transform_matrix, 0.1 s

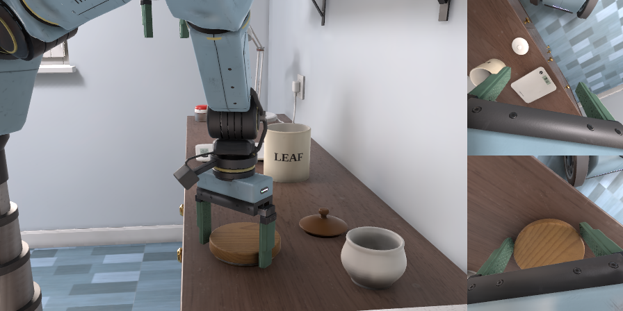R 187 -463 821, 0 1 -100, -1 100 1, 110. L 415 -74 1143, 0 0 -100, 0 100 0, 110. Camera -302 -869 1147, 74 61 -27, 64 -77 0
right matrix: -1.000 -0.007 0.000 0.187 -0.007 1.000 0.006 -0.463 0.000 0.006 -1.000 0.821; gripper: 0.110
left matrix: -1.000 -0.002 0.000 0.415 -0.002 1.000 0.000 -0.074 0.000 0.000 -1.000 1.143; gripper: 0.110

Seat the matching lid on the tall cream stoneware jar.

right matrix: -1.000 -0.006 0.000 0.187 -0.006 1.000 0.006 -0.463 0.000 0.006 -1.000 0.821; gripper: 0.090
